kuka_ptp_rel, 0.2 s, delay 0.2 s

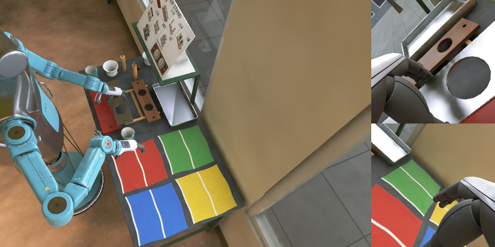R joints 86 81 -95 134 49 -62 63, 404 -317 263, 0 0 -100, 100 0 0, 96, tips 15 -12 123, 21 106 124, 4 106 125. L joints 20 17 -44 103 -3 -77 48, 450 102 79, 1 0 -100, -100 -2 -1, 83, tips 15 1 125, 21 -97 126, 4 -98 125. Torso joints 428. Base. Camera 312 -867 1500, 28 42 -86, 92 -39 10

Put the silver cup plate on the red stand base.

L: PTP_REL {A1 -3.29, A2 1.99, A3 -0.29, A4 4.47, A5 -1.30, A6 -0.63, A7 0.57}
L: GRIP(68.6)
